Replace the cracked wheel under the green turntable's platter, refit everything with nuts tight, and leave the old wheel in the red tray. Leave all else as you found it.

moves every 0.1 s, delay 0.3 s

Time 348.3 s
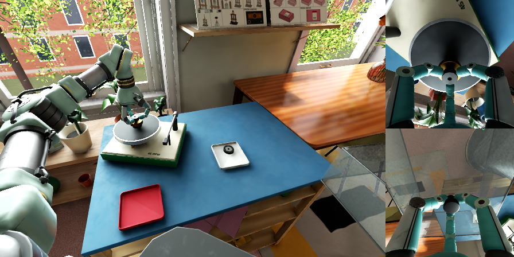C538 R615557281500600500409500541015t500487644i514510644m487510645e638524220 L444600395500600500464500407030t500523632i519489633m479489633e408557336 E524538

Rt502528481 L499499499500579500500
Rt502528481 L500498499500579500500t500500501m500500501
Rt502528481 L500499499500579500500
Rt502528481 L500499499500579500500
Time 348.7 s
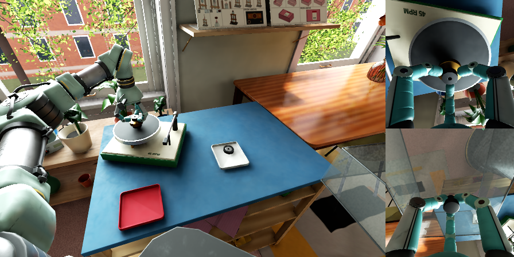C538 R616557281500600500409500541015t500487644i514510644m487510645e638524220 L444600395500600500409500459033t500524632i521488632m478488632e408554335 E524538

Rt502528481 L499499499501578500500
Rt502528481 L499499498500578500500
Rt502528481 L499498499500578500500
Rt502528481 L500499499500579500500
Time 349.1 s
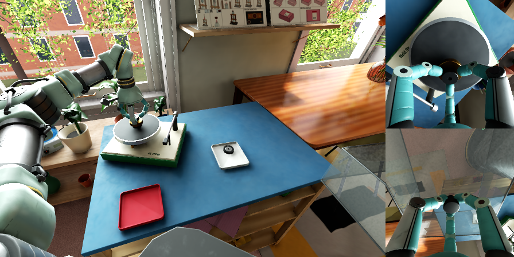C538 R616557281500600500409500541015t500487644i514510644m487510645e638524220 L444600395500600500408500539033t500525633i521488632m478488633e407551335 E524538

Rt502528481 L500498499500579500500
Rt502528481 L500499498500579500500
Rt502528481 L500498499500579500500
Rt502528481 L500499498500579499500
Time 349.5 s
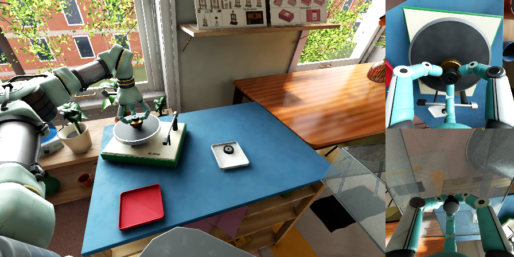C538 R616557281500600500409500541015t500487644i514510644m487510645e638524220 L444600395500600500465500594033t500525633i521488632m478488633e407548335 E524538

Rt502528481 L500499499500579499500
Rt502528481 L499499499500579500500
Rt502528481 L499499499501578500500
Rt502528481 L499498499501578500500
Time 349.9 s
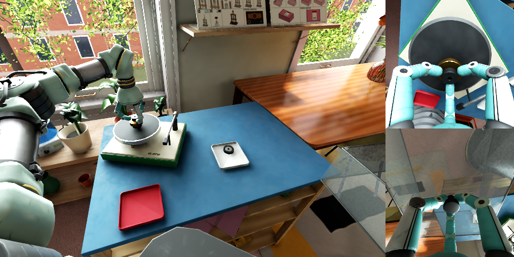C538 R616557281500600500409500541015t500487644i514510644m487510645e638524220 L444600395500600500554500584033t500525633i521488632m478488633e407545334 E524538

Rt502528481 L499499499500579500500
Rt502528481 L499499499500579500500
Rt502528481 L500499499500579500500
Rt502528481 L500498499500579500500
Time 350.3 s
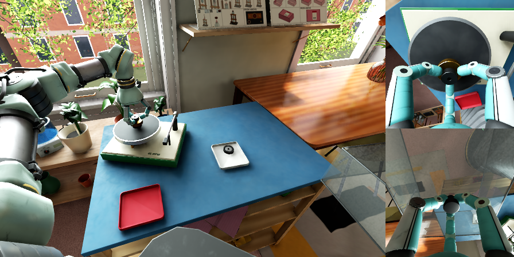C538 R616557281500600500409500541015t500487644i514510644m487510645e638524220 L444600395500600500596500528033t500525633i521488632m478488633e407543334 E524538

Rt502528481 L500499498500579500500
Rt502528481 L499499498500571500500t500496500i497502501m504502500
Rt502528481 L499498498500533500500t500495500i496502501m505502500
Rt502528481 L499498499500488500500t500495500m505502500
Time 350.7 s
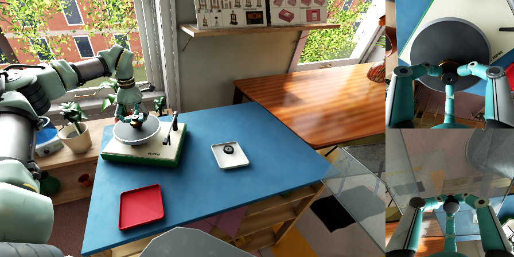C538 R616557281500600500409500541015t500487644i514510644m487510645e638524220 L444600395500600500586500449033t500525633i521488632m478488633e407541334 E524538

Rt502528481 L500497499500451500500t500496500i499500500m500500499
Rt502528481 L500497499500432500500t500500499i496502498m504502498
Rt502528481 L499497499500425500500t500497497i492504495m508505495
Rt502528481 L499497499500422500500t500494495i488506492m512507493
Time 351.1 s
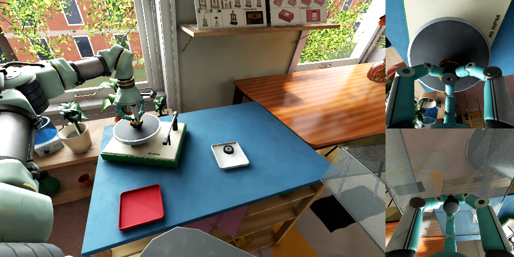C538 R616557281500600500409500541015t500487644i514510644m487510645e638524220 L444600395500600500552500415027t500520633i519489633m481489634e407540334 E524538

Rt502528481 L499497499500421500500t500493495i488506492
Rt503528481 L500497499500421500500i489505493
Rt503528481 L500497499501421500500
Rt503528481 L500497499501421500500
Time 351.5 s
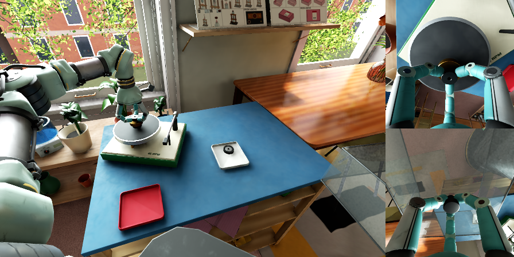C538 R616557281500600500409500541015t500487644i514510644m487510645e638524220 L444600395500600500596500471025t500520633i518491633m482491633e407542334 E524538

Rt503528481 L499497499501421500500
Rt503528481 L499497499500421500500
Rt503528481 L499497499500421500500
Rt503528481 L499497499500421500500
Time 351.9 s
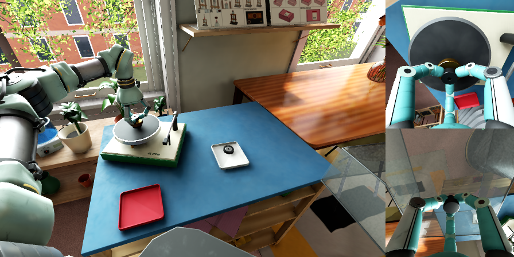C538 R615557281500600500409500541015t500487644i514510644m487510645e638524220 L444600395500600500586500550024t500520632i518491633m483491633e407544334 E524538

Rt503528481 L499497498500421500500
Rt503528481 L499497498500421500500
Rt503528481 L499497498500421500500
Rt503528481 L499497498500421500500
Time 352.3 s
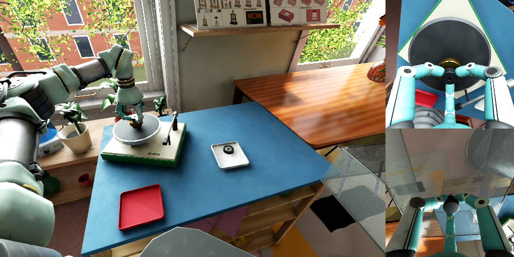C538 R615557281500600500409500541015t500487644i514510644m487510645e638524219 L444600395500600500522500598024t500520632i518491633m483490633e407546334 E524538

Rt503528481 L499497498500421500500
Rt503528481 L500499498500421500500
Rt503528481 L500499499500421500500
Rt503528481 L500499499500421500500
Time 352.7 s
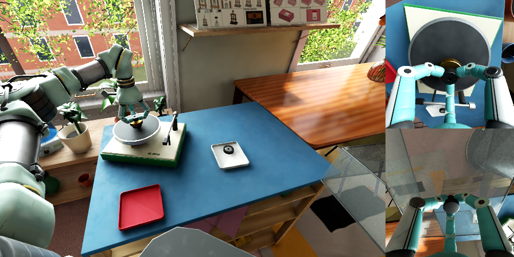C538 R615557281500600500409500541015t500487644i514510644m487510645e638524219 L444600395500600500444500583024t500520632i518490632m482491633e407548334 E524538

Rt503528481 L500499499500421500500
Rt503528481 L500499498500421500500
Rt503528481 L500499498500421500500
Rt503528481 L500499498500421500500
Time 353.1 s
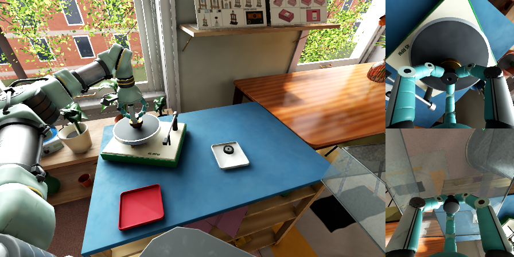C538 R616557281500600500409500541015t500487644i514510644m487510645e638524220 L444600395500600500401500515024t500520632i518490632m482491633e407551335 E524538

Rt503528481 L500498498500421500500
Rt503528481 L500498498500424500500
Rt503528481 L500498499500444500500
Rt503528481 L499498499500466500500
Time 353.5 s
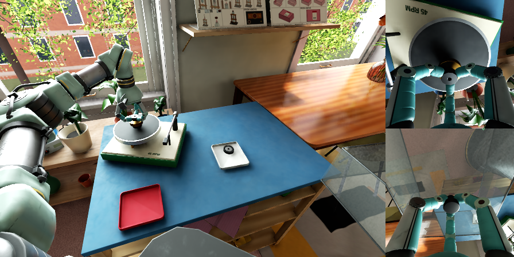C538 R616557281500600500409500541015t500487644i514510644m487510645e638524220 L444600395500600500422500437024t500520632i517490632m482491633e408554335 E524538

Rt503528481
Rt503528481
Rt503528481
Rt503528481m546478448 L500499499
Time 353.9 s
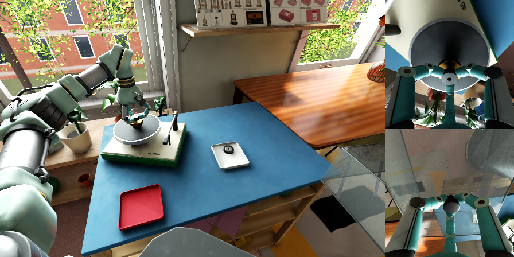C538 R616557281500600500409500541015t500487644i514510644m487510645e638524220 L444600395500600500476500403024t500520632i517490632m482491633e408556336 E524538

Rt503528481
Rt503528481 L500498499
Rt503528481i454476437 L500494499
Rt503528481 L499488498
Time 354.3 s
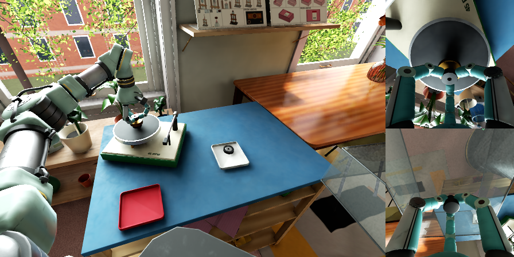C538 R616557281500600500409500541015t500487644i514510644m487510645e638524220 L444600395500600500481500402024t500520632i518490632m482491633e408556336 E524538

Rt503528481 L494478494500504500500
Rt503528481 L486470488500510500500
Rt503528481 L472472476500522500500m510507493
Rt503528481 L458480465500532499500
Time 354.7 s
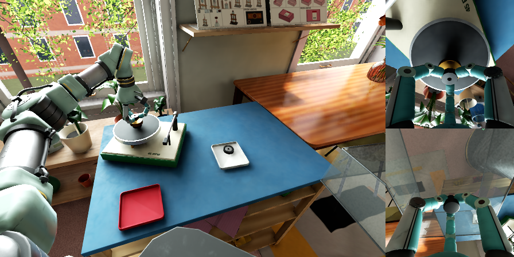C538 R616557281500600500409500541015t500487644i514510644m487510645e638524220 L444598395500600500481500402024t500520632i518490632m482491633e408555336 E524538

Rt503528481 L448492457500540499500
Rt503528481 L444503454500543500500
Rt503528481 L449521458500540500500
Rt503528481 L458538465500533500500
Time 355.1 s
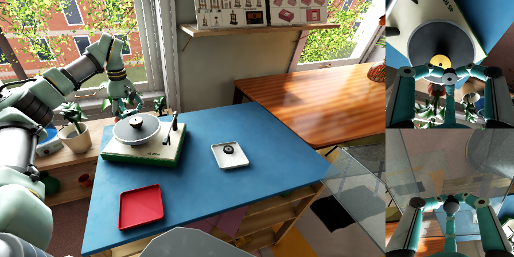C538 R615557281500600500409500541015t500487644i514510644m487510645e638524220 L435591388500600500460500408024t500520632i517490632m482491632e397551328 E524538

Rt503528481 L472555476499523500500
Rt503528481 L484563486
Rt503528481 L493562493
Rt503528481 L497555496
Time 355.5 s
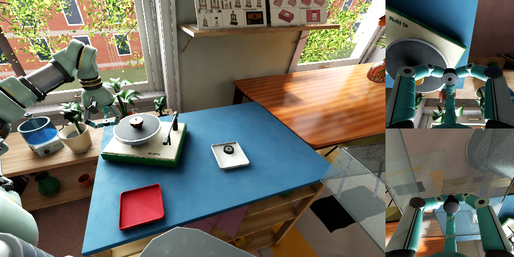C538 R616557281500600500409500541015t500487644i514510644m487510645e638524220 L421597377500600500427500432024t500520632i517490632m482491632e384554316 E524538

Rt503528481 L499541497
Rt503528481 L500527498
Rt503528481 L500514498
Rt503528481 L500506499t500495497i493505496m508504495
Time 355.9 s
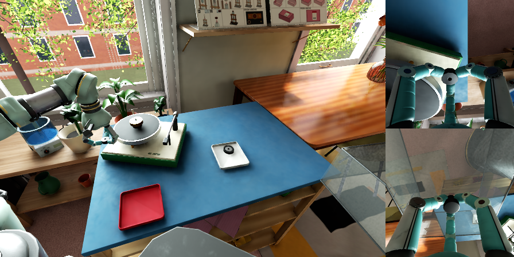C538 R616557281500600500409500541015t500487644i514510644m487510645e638524220 L418616374500600499422499438024t500520632i517490632m482491632e382559313 E524538

Rt503528481 Lt500498499i497502499m503501499
Rt503528481 L500499499t500501500i500499500m499500500
Rt503528481 Lt500502500i501499500m498499500
Rt503528481 Lt500503500i502498500m497498500
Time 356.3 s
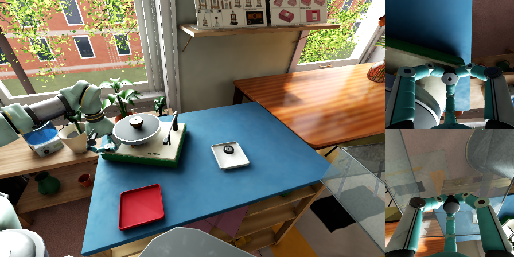C538 R616557281500600500409500541015t500487644i514510644m487510645e638524220 L418621374500600500422500438025t500520632i518491632m482491632e382560313 E524538

Rt503528481 Lt500504500i504498500m497498500
Rt503528481 Lt500504500i505497500m496497500
Rt503528481 Lt500503500m497497500
Rt503528481 Li502499500
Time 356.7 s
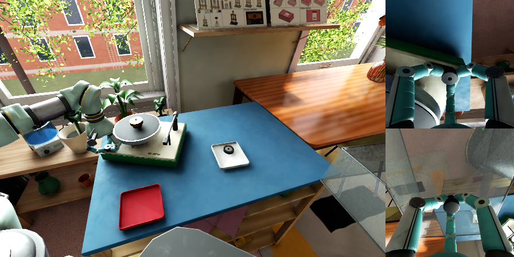C538 R616557281500600500409500541015t500487644i514510644m487510645e638524220 L418621374500600500422500437030t500523632i520489633m479490633e382560313 E524538

Rt503528481 L500497499t500503500i502498500m498498500
Rt503528481 L500487499t500507503i509495506m491494506
Rt503528481 L500474499t500509506
Rt503528481m546477448 L501456500m494496505
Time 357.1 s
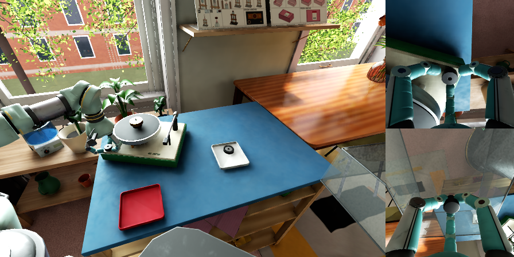C538 R616557281500600500409500541015t500487644i514510644m487510645e638524220 L418621374500600500422500437038t500527632i524487633m476487633e382560313 E524538

Rt503528481 L504442502
Rt503528481 L513439509i501499501
Rt503528481 L523442517
Rt503528481 L534452526
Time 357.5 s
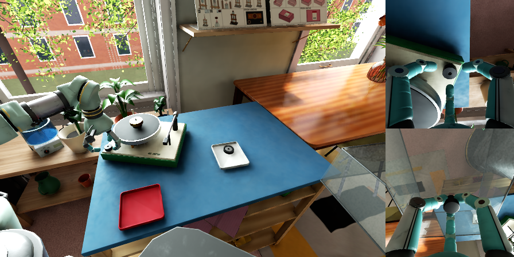C538 R616557281500600500409500541015t500487644i514510644m487510645e638524220 L418614374500600500422500437058t500536638i532482639m468482639e383558314 E524538

Rt503528481 L540460531t500502501
Rt503528481 L544466534
Rt503528481 L545471534t500501501
Rt503528481 L544486533
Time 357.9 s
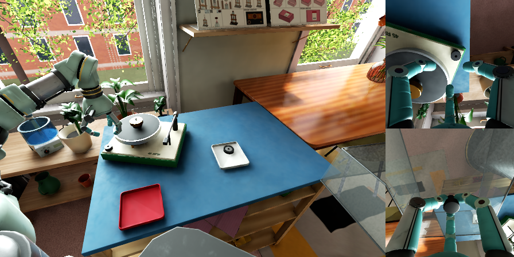C538 R616557281500600500409500541015t500487644i514510644m487510645e638524220 L423599379500600500422500437059t500536638i533481639m467481639e388554320 E524538

Rt503528481 L540504530
Rt503528481 L528526521
Rt503528481 L516540512
Rt503528481 L506540504
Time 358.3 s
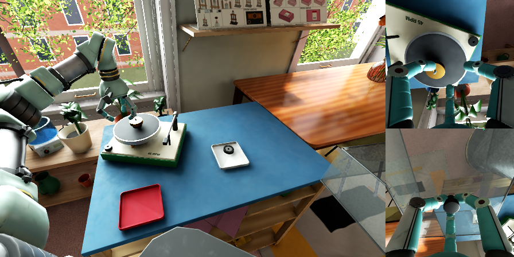C538 R616557281500600500409500541015t500487644i514510644m487510645e638524220 L438590390500600499422500437060t500538640i533481639m467481639e405550333 E524538

Rt503528481 L501531501t500498498i496502495m504502495
Rt503528481 L499517499t500494493i496503494m504502494
Rt503528481 L499507499t500495494i496502494m504502494
Rt503528481 L500502499i496502497m499500500
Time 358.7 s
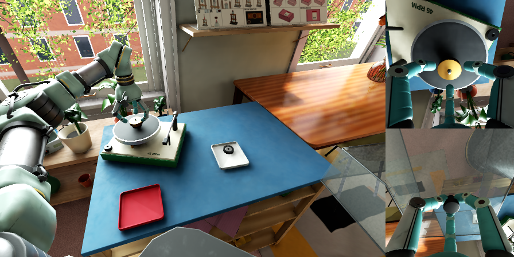C538 R615557281500600500409500541015t500487644i514510644m487510645e638524220 L444599395500600499422499437060t500538640i533481639m467481639e408554335 E524538

Rt503528481 L500502499i496502499m499500502
Rt503528481 Lt500499501i497501499m504502498
Rt503528481 Lt500496503i492504497m511506495
Rt503528481 Lt500491500i488507493m516509491
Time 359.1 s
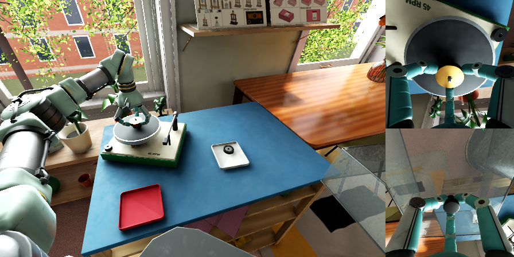C538 R616557281500600500409500541015t500487644i514510644m487510645e638524220 L444604395500600500422500437050t500533633i528484633m471483634e408557335 E524538

Rt503528481 Lt500489498i487508493m515509492
Rt503528481
Rt503528481
Rt503528481 Lt500490496
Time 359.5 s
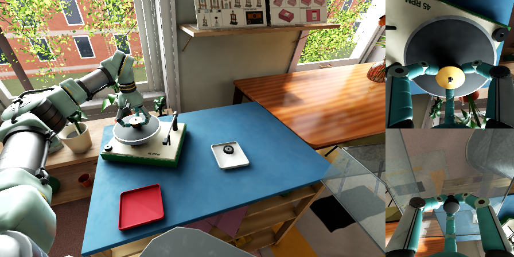C538 R616557281500600500409500541015t500487644i514510644m487510645e638524220 L444605395500600500422500437047t500532636i526485632m473484633e408558335 E524538

Rt503528481 Lt500492497i490506496m511508495
Rt503528481 Lt500490496i488507495m513509494
Rt503528481 Lt500489496
Rt503528481 Li488507494
Rt503528481 Lt500489495
Rt503528481 L499498498
Rt503528481 L499494498
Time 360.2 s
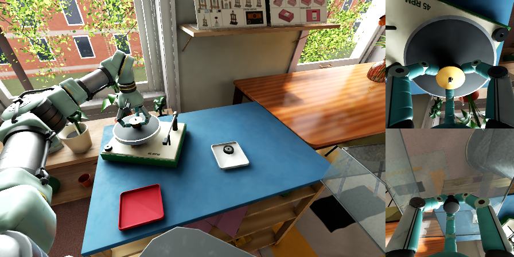C538 R615557281500600500409500541015t500487644i514510644m487510645e638524220 L444604395500600499422500437046t500531636i525486632m473484633e408557335 E524538

Rt503528481 L499488498
Rt503528481 L499474499501501500500
Rt503528481 L503462498501503500500
Rt503528481 L521463492501515500500i489508495m513510494
Rt503528481 L543472486500529500500
Rt503528481 L561484482500542500500t500488494
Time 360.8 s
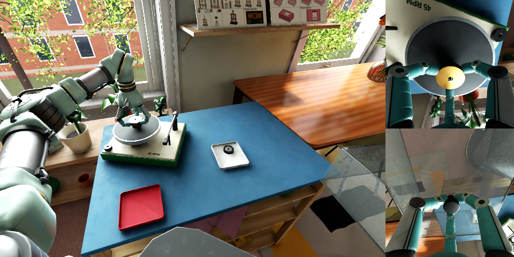C538 R615557281500600500409500541015t500487644i514510644m487510645e638524219 L444601395500600500422500438046t500531636i525485632m473484633e408555335 E524538

Rt503528481 L570491480500548500500
Rt503528481 L573495478500551500500
Rt503528481 L574496477500551500500
Rt503528481 L574497477500552499500
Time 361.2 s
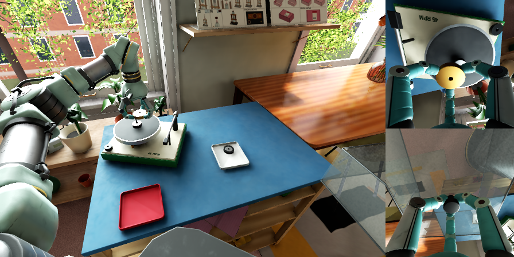C538 R616557281500600500409500541015t500487644i514510644m487510645e638524220 L453594392500600500410500457046t500531636i525486632m472485634e412551337 E524538

Rt503528481 L574498477500552499500
Rt503528481 L574498477500552499500m512510495
Rt503528481 L572500478500550500500
Rt503528481 L563510480500544500500
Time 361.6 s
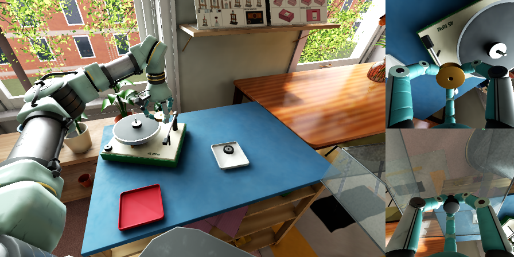C538 R615557281500600500409500541015t500487644i514510644m487510645e638524219 L478593385500600500401500516046t500531636i525486632m472485634e425549343 E524538

Rt503528481 L551524484500536500500
Rt503528481 L532544489500523500500i490508496
Rt503528480 L517559494500513499500
Rt503528480 L505569497
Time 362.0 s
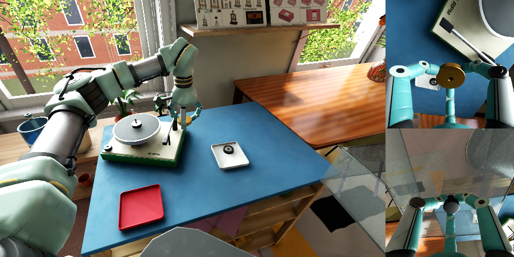C538 R615557281500600500409500541015t500487644i514510644m487510645e638524219 L497594380500600500419500558046t500531636i525486632m472485634e436547346 E524538

Rt503528481 L501572498
Rt503528481 L499566498
Rt503528481 L499557498
Rt503528480 L499541499
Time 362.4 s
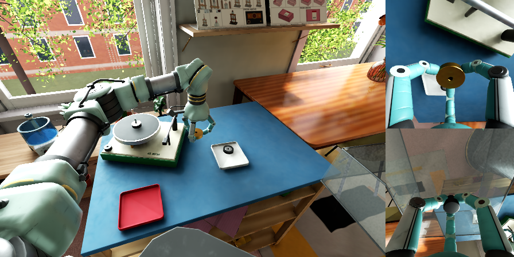C538 R615557281500600500409500541015t500487644i514510644m487510645e638524219 L505609377500600500432500573046t500532636i525486633m472485635e442556347 E524538

Rt503528480 L499528499i491509494
Rt503528481
Rt503528481 L499507499t500489493i493507496m509507496
Rt503528480 L499501499t500496499i497502499m503502499
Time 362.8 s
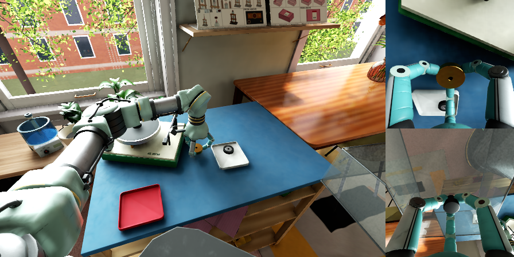C538 R615557281500600500409500541015t500487644i514510644m487510645e638524219 L506628377500600500432500574046t500532636i525486633m472485635e442568346 E524538

Rt503528480 L499498499t500501500i500499500m499500501
Rt503528480 L499496499t500502501i501499500m498499503
Rt503528481 L498494499t500503500i502498499m498499504
Rt503528481 Lt500504500i503498501m497499506
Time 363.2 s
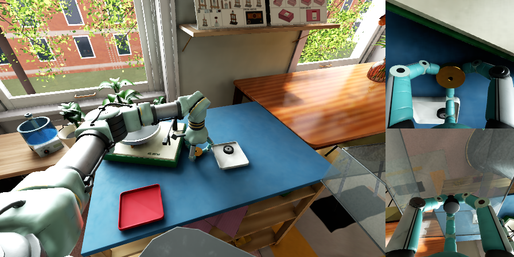C538 R615557281500600500409500541015t500487644i514510644m487510645e638524220 L506632377500600500432500574047t500532635i526486633m472484635e442571346 E524538

Rt503528480 Lt500506504i506496506m492496509
Rt503528480 Lt500503503i505497506m491495509
Rt503528480 Lt500500501i502499503m490494507
Rt503528480 Lt500498499m489493505
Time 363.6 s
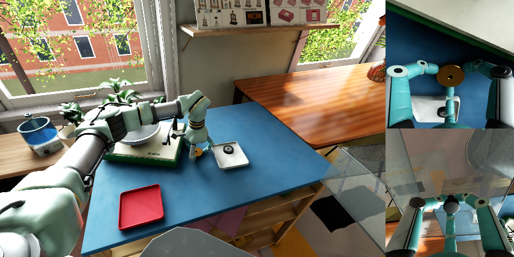C538 R615557281500600500409500541015t500487644i514510644m487510645e638524220 L506631377500600500432500574054t500536636i529483634m470483640e442570346 E524538

Rt503528480 L500503500t500499500m488493504
Rt503528480 Lm488493503
Rt503528480 Lm488493502
Rt503528480 L499503499m488493501
